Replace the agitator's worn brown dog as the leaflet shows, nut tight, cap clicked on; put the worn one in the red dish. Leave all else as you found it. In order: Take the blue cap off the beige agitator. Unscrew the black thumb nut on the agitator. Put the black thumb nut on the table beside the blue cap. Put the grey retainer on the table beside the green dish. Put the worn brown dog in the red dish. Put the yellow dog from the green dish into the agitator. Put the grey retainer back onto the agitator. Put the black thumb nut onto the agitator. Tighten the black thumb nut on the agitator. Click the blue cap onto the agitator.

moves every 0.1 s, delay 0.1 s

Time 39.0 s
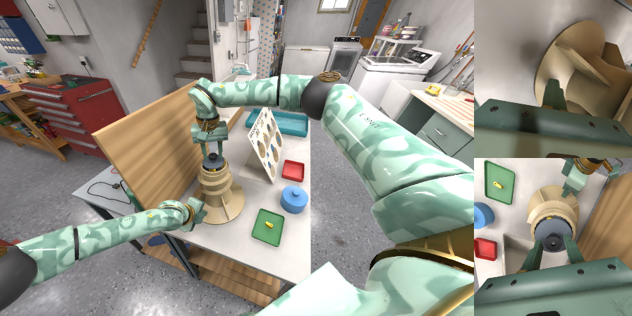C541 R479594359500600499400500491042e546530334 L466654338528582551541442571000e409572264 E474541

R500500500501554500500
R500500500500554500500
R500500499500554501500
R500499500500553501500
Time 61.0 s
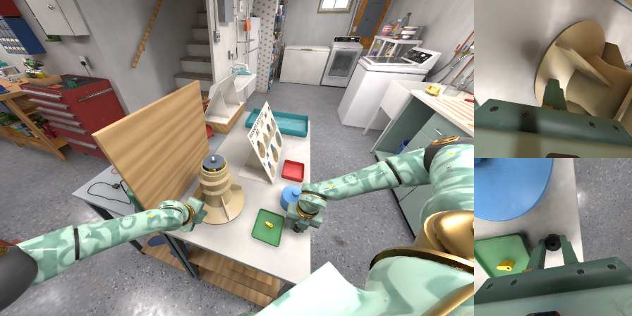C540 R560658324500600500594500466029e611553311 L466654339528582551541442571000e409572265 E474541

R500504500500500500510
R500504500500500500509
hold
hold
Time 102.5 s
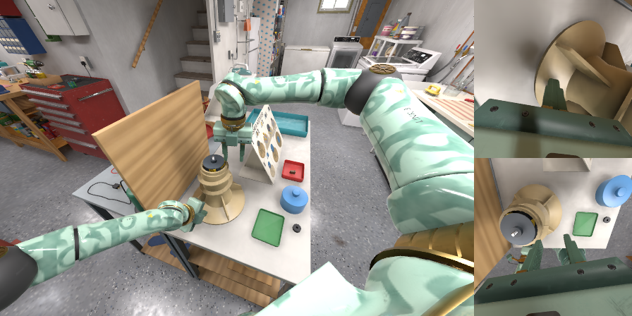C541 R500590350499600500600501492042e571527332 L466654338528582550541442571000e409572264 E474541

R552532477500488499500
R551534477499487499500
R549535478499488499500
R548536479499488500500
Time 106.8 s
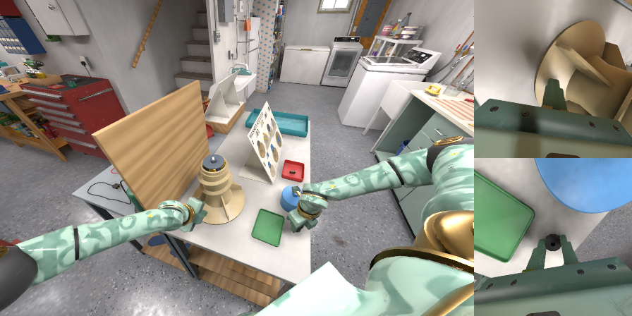C541 R560657324500600500591500542029e612552310 L466654338528582550541442571000e409572264 E474541

R493470503
R483463507
R473460511
R465457515
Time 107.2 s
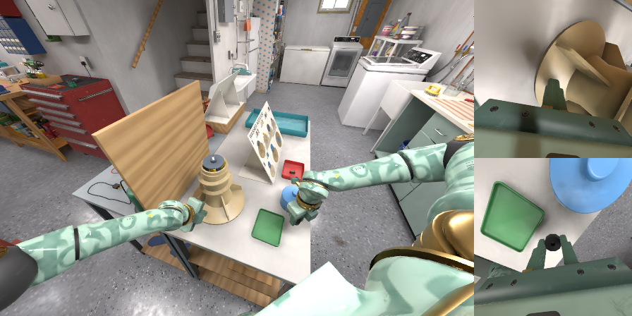C540 R557645325499600501591500542029e614549308 L466654339528582551541442571000e409572264 E474541

R460456518
R457457519
R455457519e467484529
R455459520e464483528
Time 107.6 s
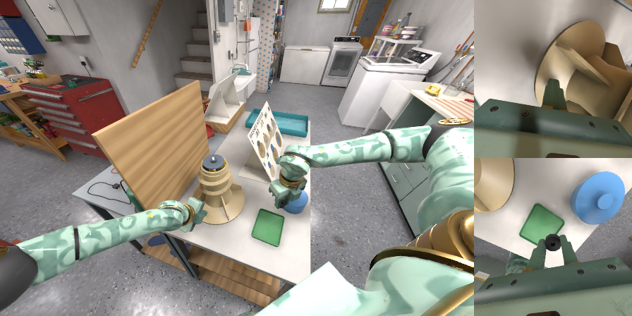C541 R539625333500600500591500542029e607546315 L466654339528582550541442571000e409572264 E474541

R455459520
R455461519
R454461520500500500500
R454462521
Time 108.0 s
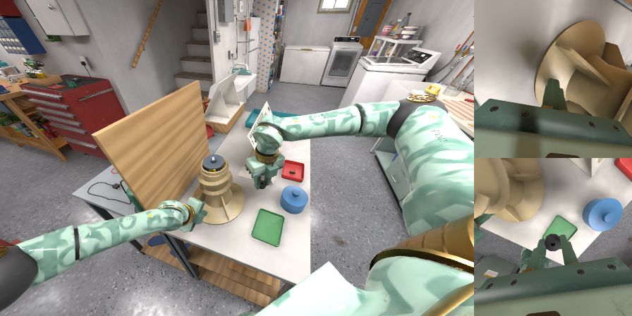C541 R522610340500600500591500542029e592539326 L466654339528582550541442571000e409572264 E474541

R453463521
R452464520
R452465520
R454469520
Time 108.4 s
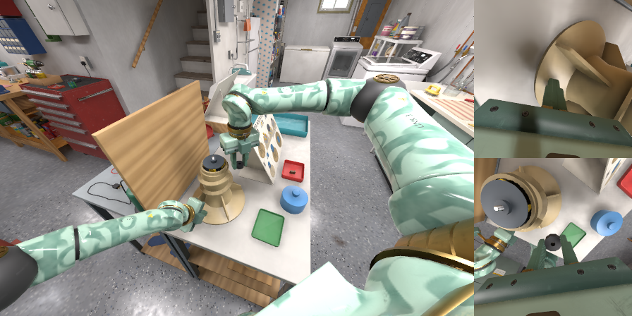C541 R502595349500600500591500542029e572531333 L466654338528582550541442571000e409572264 E474541

R458475519
R463482516
R470490514
R480502509
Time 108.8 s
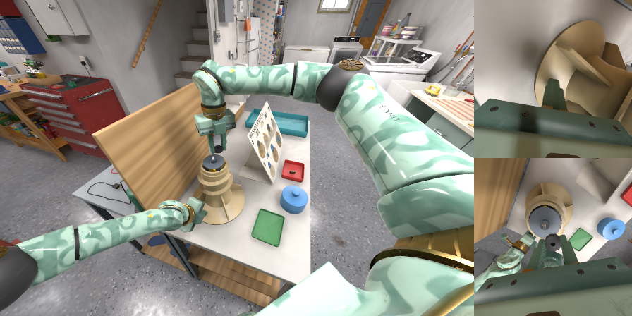C541 R483583357500600499591500542029e553525334 L466654338528582550541442571000e409572264 E474541

R489512506
R497514503
R500510501
R501506500
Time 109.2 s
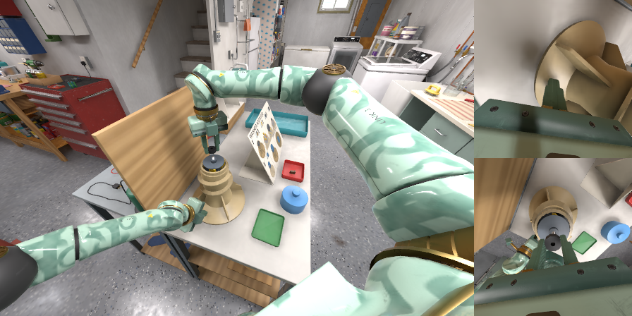C541 R478587359500600500591500542029e546527333 L466654338528582550541442571000e409572264 E474541

hold
hold
R500500500
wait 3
R500506500
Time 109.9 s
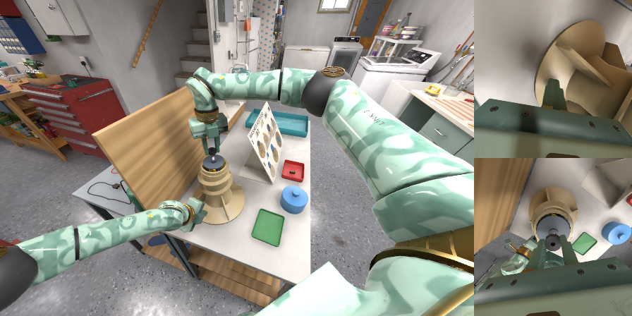C541 R478588359500600500591500542029e546528334 L466654338528582550541442571000e409572264 E474541

R501510500
R501509500
R500504500
R500504499
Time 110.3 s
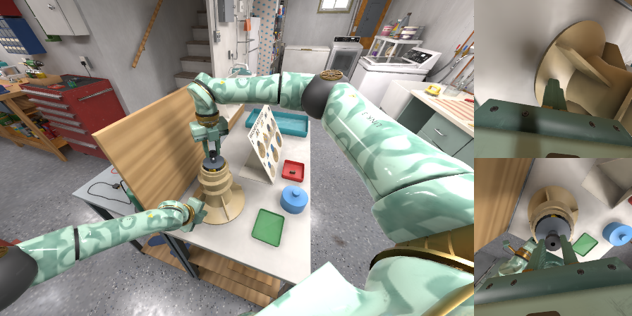C541 R479591359500600500591500542029e547529334 L466654338528582550541442571000e409572264 E474541

R500506499
R500507500
R500505500
hold
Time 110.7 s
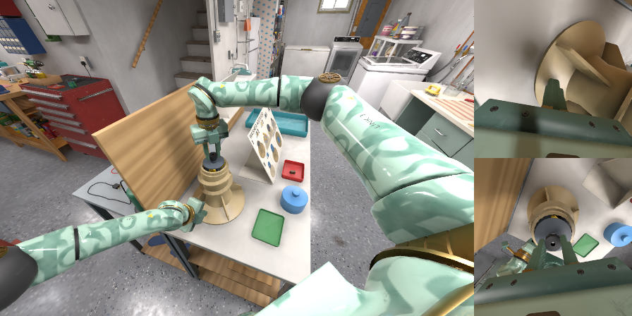C541 R479594359500600500591500542029e546531334 L466654338528582550541442571000e409572264 E474541

hold
R500501499500522500500
R500501499500544500500
R500501499500554500500
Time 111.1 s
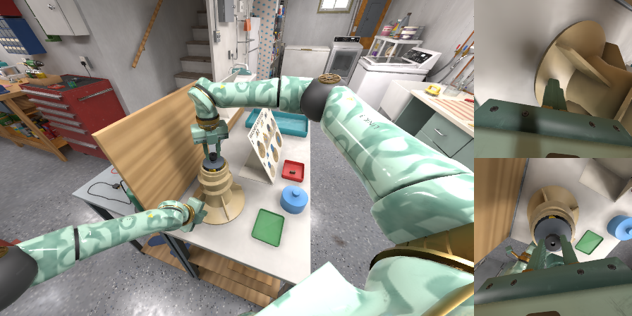C541 R479594359500600500597500523029e546531334 L466654338528582550541442571000e409572264 E474541

R500501499500555501500
R500501499500555501500
R500501499500555501500
R500501499500555501500e502509501
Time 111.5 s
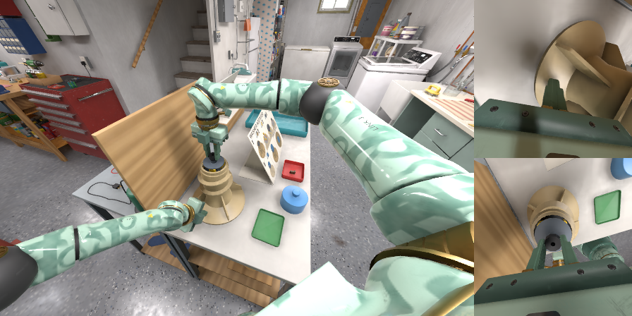C541 R479594359500600500590500456029e547533334 L466654338528582550541442571000e409572264 E474541

R500501499500555501500
R500501499500556501500
R500501499500555501500
R500501499501555501500
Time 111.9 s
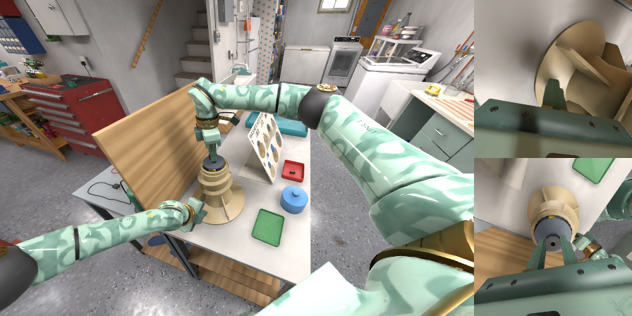C541 R479594359500600500522500402029e547536335 L466654338528582550541442571000e409572264 E474541

R500501499501555501500e502512501
R500501499501555501500
R500501499501555500500
R500501499500555500500
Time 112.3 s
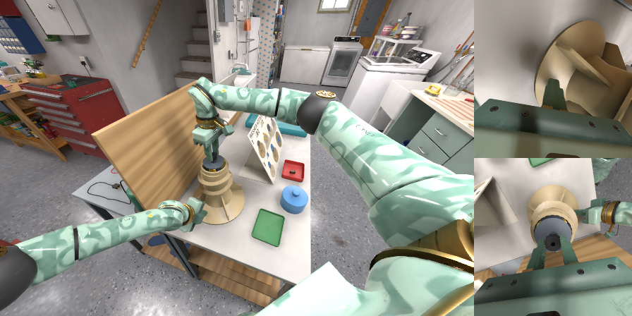C541 R479594359500600500446500416029e547540335 L466654338528582550541442571000e409572264 E474541

R500501499500555500500
R500501499501555500500
R500501499501555500500
R500501499501555500500e500513499
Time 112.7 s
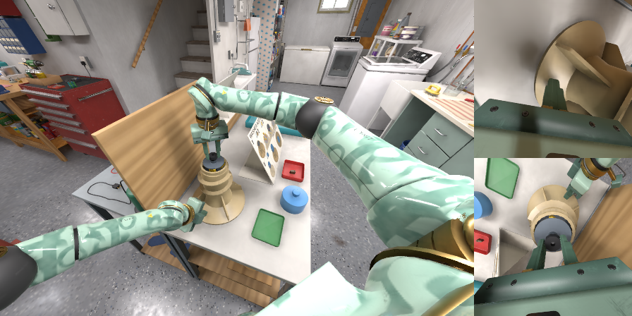C541 R479594359500600500405500469029e547543335 L466654338528582550541442571000e409572264 E474541

R500501499500555500500
R500501499500555501500
R500501499500555501500
R499501499500556500500
